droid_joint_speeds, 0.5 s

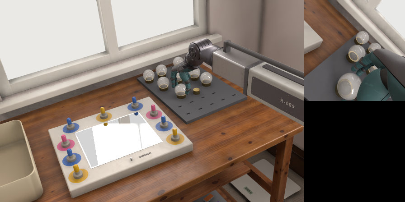R joints 18 91 132 1 -54 -2, 743 -203 836, 0 0 -100, 96 -28 0, 62, tips 15 9 122, 24 86 123, 6 86 123, -9 32 78, -19 32 71. Torso joints 526. Base. Camera 13 777 1566, 57 -62 -54, -77 -63 -10

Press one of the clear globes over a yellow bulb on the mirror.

[0.00, -0.01, 0.001, 0.00, 0.01, 0.00, 0.49, 0.000, 0.006, 0.000, 0.000, -0.013, 0.000, 0.000, -0.017, 0.000, 0.000, 0.000, 0.000, 0.000, 0.000, 0.000, 0.000, 0.000, 0.000, 0.000]
